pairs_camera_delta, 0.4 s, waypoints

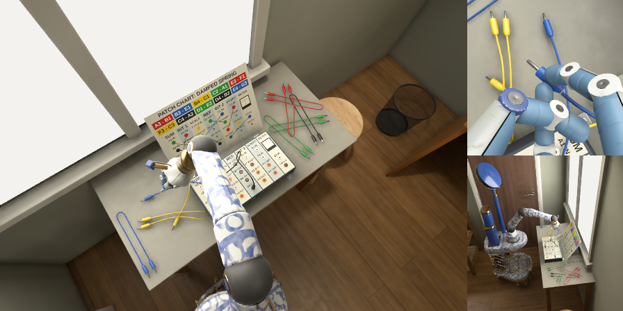R -215 95 898, -54 44 72, 35 -65 67, 16, tips 0 28 102, 10 3 145, -9 4 145. Base. Camera 995, 1 -37 -93

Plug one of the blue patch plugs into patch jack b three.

position x=+95 y=-20 z=-69 rotation rx=+32.9 ry=-14.3 rz=-19.6 grip=-2 thumb thumb_x=+0 thumb_y=+0 thumb_z=+0 index index_x=-18 index_y=-1 index_z=-9 middle middle_x=+17 middle_y=-3 middle_z=-9 | base forward=+0 left=+0 turn_left=+0.0
